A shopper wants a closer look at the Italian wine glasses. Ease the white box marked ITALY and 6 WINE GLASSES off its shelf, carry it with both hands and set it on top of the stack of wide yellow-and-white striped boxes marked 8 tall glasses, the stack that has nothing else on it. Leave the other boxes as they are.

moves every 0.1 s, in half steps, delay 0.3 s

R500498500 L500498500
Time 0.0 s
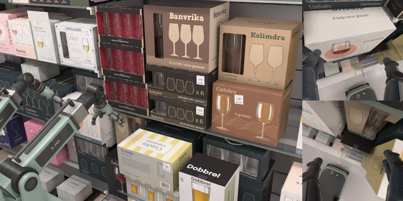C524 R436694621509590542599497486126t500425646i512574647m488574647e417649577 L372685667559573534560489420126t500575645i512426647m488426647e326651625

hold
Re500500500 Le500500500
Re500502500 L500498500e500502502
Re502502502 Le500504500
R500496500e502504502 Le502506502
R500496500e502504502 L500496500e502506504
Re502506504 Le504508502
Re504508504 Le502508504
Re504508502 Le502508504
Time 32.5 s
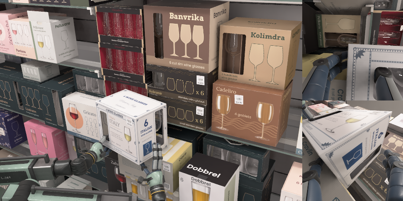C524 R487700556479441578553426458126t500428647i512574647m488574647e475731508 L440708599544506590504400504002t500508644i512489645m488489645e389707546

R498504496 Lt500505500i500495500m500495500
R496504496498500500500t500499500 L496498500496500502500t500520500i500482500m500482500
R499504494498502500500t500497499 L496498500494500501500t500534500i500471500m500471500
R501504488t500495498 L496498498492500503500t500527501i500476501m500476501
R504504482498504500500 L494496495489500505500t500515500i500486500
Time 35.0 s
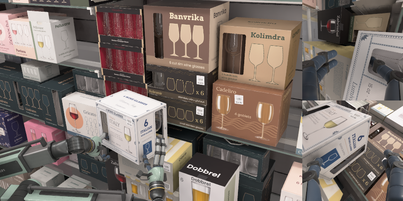C524 R492686543492450587547422459126t500425646i512574647m488574647e471716494 L439708584536555575524417550066t500542645i512459646m488459647e394682542

R524496517t500498499 L536500485t500499501
R541496516 L548500483
R555496514t500497499 L560500478
R565494513 L571500477t500498500
R569494513 L575502475
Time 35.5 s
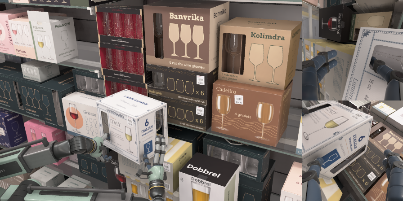C524 R494686544493452587545420460126t500427646i512574647m488574647e475715494 L442708583537556574522417551066t500543645i512459646m488459647e397682541

R571494513t500497499 L577502476
R569496513t500497499 L575502475
R565496515t500496499 L573500475t500498500
R557496514t500496498 L566500479
R549496513 L558502480
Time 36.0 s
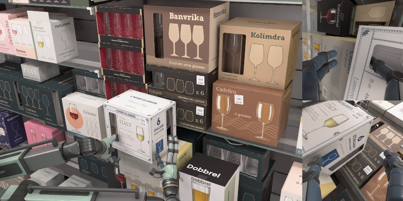C524 R507686545493452587545420460126t500426646i512574647m488574647e486715495 L453708580537556574522417551066t500543646i512459646m488459647e407681538

R535496512 L548502485
R521496510t500495498 L537502488
R509496511t500495498
Rt500495498
hold
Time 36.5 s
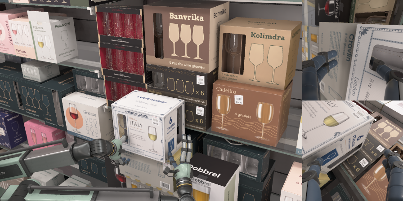C524 R520686546493451587545420459126t500426646i512574647m488574647e500716495 L464708576537556575521417551066t500542646i512459646m488459647e418681535

hold
R500496504t500494498 L502500500t500505500i500494500m500494500
R508496497 L491494505t500519500i500482500m500482500
R510498483 L481482506t500535498i500471501m500471500
R505500466 L472466501t500536496m500476500
R493498445t500501500 L460456482m500485500
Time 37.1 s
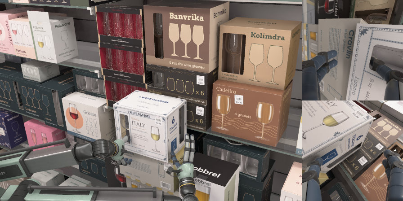C524 R522686546493451587545421459126t500425646i512574647m488574647e501715495 L465708576537556574522417551070t500544646i512457646m488457647e418681535

R479498428t500504501 L446452460t500505499i500492499m500492499
R464498414 L429452445t500496502
R457498405 L416454437
R455498409 L414458439t500497502
R460496422 L419464448t500498501
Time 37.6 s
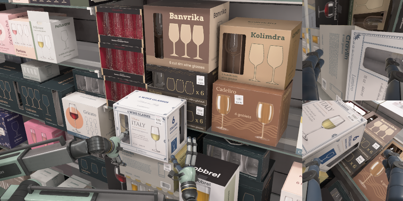C524 R522686537493450586547422459126t500423645i512574647m488574647e500716486 L458702573537556575525417550126t500579643i512427647m488427647e411675531

R468498442 L435470463
R478498462 L456480478
R488498479 L475488487
hold
hold
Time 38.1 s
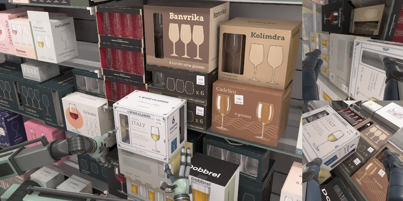C524 R515686522493450586548422459126t500424645i512574647m488574647e494716475 L444695562537556575525417550126t500575646i512425647m488426647e400671524

hold
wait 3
R497498506 L502500504
hold
hold
hold
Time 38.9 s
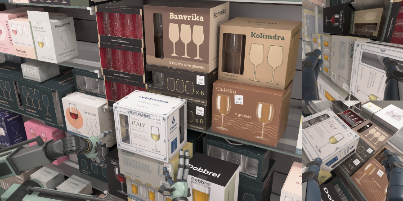C524 R513686519493450586548422459126t500424645i512574647m488574647e493716473 L441694560536556575525417550126t500575646i512425647m488426647e397669522

hold
hold
hold
hold
hold
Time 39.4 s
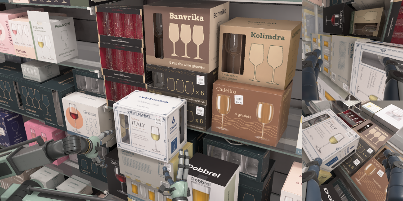C524 R513686519493450586548422459126t500424645i512574647m488574647e493716473 L442694561536556575525417550126t500575646i512425647m488426647e397670522

hold
hold
hold
hold
hold
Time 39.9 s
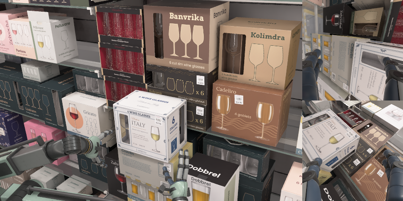C524 R513686519493450586548422459126t500424645i512574647m488574647e493716473 L442694561536556575525417550126t500575646i512425647m488426647e397670522

done
